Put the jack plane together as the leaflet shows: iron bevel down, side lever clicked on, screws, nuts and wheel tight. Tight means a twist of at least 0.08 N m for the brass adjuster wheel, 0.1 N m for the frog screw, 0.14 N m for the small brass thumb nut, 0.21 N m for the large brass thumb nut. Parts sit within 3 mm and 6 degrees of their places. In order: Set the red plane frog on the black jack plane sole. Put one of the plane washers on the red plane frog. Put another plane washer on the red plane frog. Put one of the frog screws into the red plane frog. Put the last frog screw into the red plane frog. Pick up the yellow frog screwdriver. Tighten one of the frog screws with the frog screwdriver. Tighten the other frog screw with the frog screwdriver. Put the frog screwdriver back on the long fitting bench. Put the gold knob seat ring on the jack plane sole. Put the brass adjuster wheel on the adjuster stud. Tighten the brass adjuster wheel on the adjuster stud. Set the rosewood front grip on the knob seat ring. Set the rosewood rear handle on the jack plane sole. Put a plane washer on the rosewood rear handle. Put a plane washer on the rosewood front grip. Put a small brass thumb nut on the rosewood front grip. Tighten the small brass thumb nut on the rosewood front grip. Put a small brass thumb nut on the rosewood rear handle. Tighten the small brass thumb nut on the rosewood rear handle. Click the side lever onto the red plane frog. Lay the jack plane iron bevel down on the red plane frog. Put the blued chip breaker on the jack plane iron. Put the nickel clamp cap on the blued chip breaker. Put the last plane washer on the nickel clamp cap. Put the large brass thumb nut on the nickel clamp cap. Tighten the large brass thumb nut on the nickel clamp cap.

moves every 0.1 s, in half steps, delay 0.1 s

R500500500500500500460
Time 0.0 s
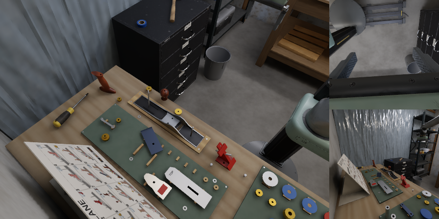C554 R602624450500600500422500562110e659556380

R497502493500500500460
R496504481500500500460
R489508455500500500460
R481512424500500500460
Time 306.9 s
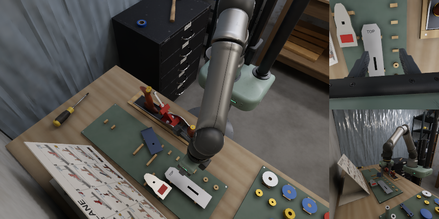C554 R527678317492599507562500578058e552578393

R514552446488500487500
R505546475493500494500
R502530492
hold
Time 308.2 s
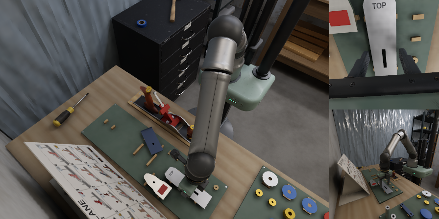C554 R530696307500600500562501578058e546590382

hold
hold
R500498500500500500497
R500500500
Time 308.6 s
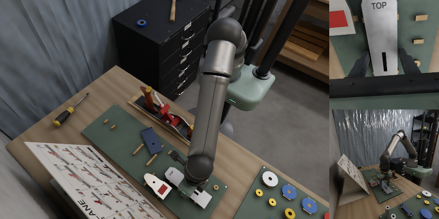C554 R530699307500600500562501578058e546591381

R500500498500500498497
hold
R500500500500500500497
hold
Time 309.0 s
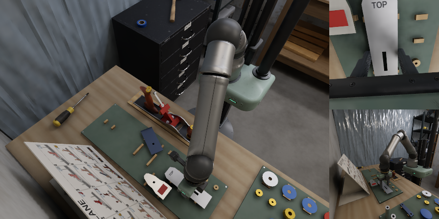C554 R530699306501600500562500578052e546592381

R500500502500500500497
hold
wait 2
R500476500500500500490
R499450504502500502500e502478517
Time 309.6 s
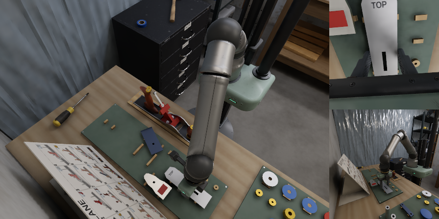C554 R530699307500600500562500578051e546591381

R495434523505500507500
R488432548510502512500
R484440574515500517500
R479456596520500523500
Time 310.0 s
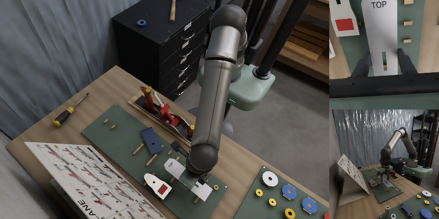C554 R528686312495600503563500578050e549583387

R478464604521500525500
R480462604523500527500
R477462606523502527500
R477462606521502525500
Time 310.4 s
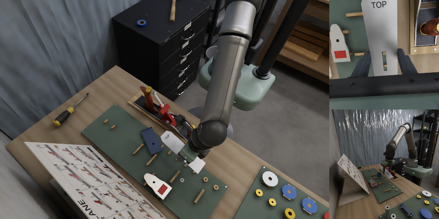C554 R524677334477596518562500578050e558572397

R477462606521500525500
R477462606523500527500
R479464606525500528500
R480472602523502527500
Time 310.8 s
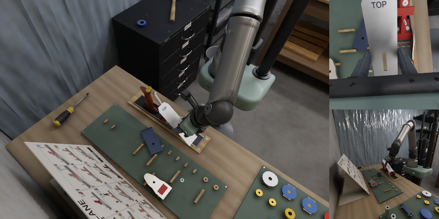C554 R519668358459585533563500578050e566565408

R481508586518502522500
R487548563513500515500e489510483
R493572533509500508500
R499576512
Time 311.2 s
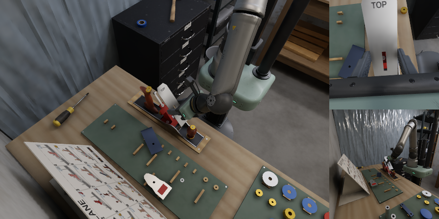C554 R515670376446572543563500578050e568563411

R502556500
R500530500
R500510500
hold
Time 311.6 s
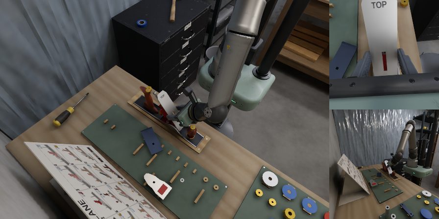C554 R515683378446571544563500578050e565568402

hold
R498504502
R495506503
R495508505
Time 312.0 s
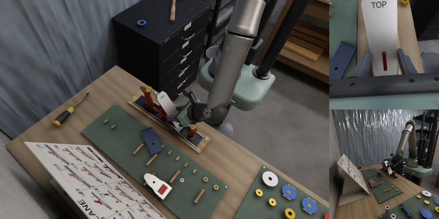C554 R514684378446571544563500578050e564568402

R495508505
R495504503502498502500
hold
R502498500500500500500
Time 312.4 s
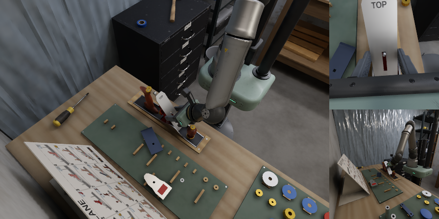C554 R513685379445571544562500578050e564569401

hold
R500502500
R493510505
R485516511
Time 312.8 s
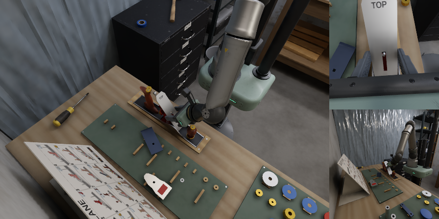C554 R513685379445571544563500578050e564569401

R485516511
R490512508
R497510503
R502506500
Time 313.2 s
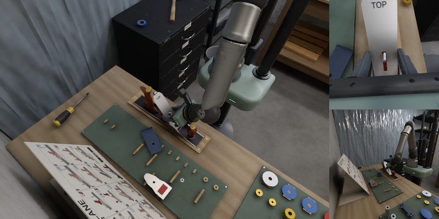C554 R511689381445571544563500578050e562570399

R502502498
hold
hold
R500500500500500500514
R500500500500500500508
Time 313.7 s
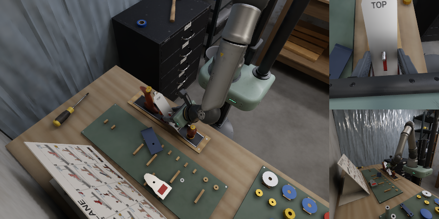C554 R511689381445571544563500578050e562571398

hold
hold
hold
hold
R514484491
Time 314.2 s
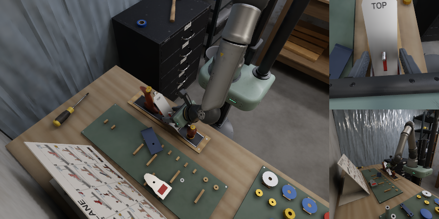C554 R511689381445571544563500578058e562571398

R525468479
R518464465493506494500
R501470455483512486500
R483482453474518478500
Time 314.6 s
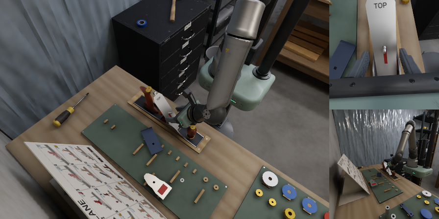C554 R514684376447573543564501577058e564568401

R470492451469522475500
R462498449467522472500
R462498449465522472500
R460496446465522472500
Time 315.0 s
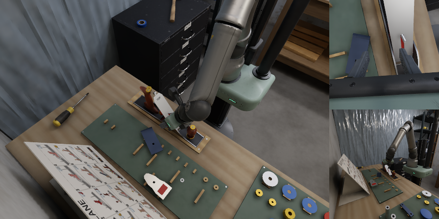C554 R509681365468589532576504565058e558567406

R460496446465522472500
R464498449465524474500e445514519
R467502456467522474500
R476522468477514483500
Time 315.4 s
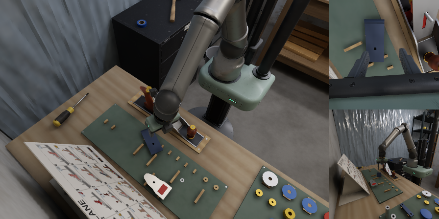C554 R500681354492599510587502550058e547570409

R486542481489506494500
R493538492
R498524500
R502512500500500500500
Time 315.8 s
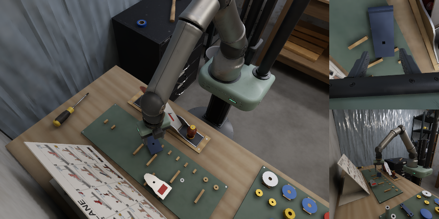C554 R496687349500600500590500544058e539574408

hold
hold
R500520502
R498542502
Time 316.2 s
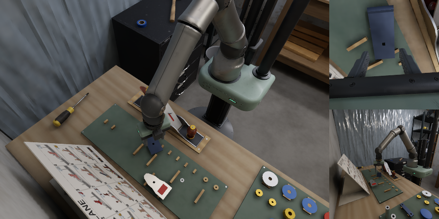C554 R497688349500600500590500544058e539575407

R498542500
R500530500
R500522500
R500516500
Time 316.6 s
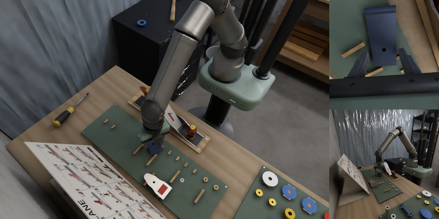C554 R496696349500600500590500544058e536578404

R500508500
hold
hold
R500500500500500500497
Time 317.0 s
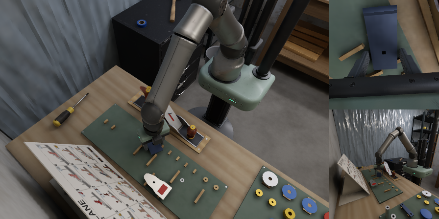C554 R496699349500600500590500544058e535579404

hold
R500500498500500500497
hold
R500500500500500500497
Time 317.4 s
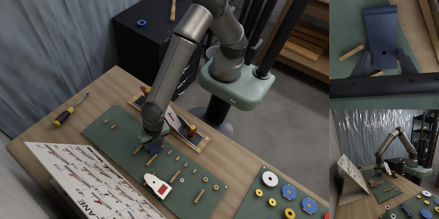C554 R496699349500600500590500544052e535579403

hold
R500500500500500500497
hold
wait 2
R500476500
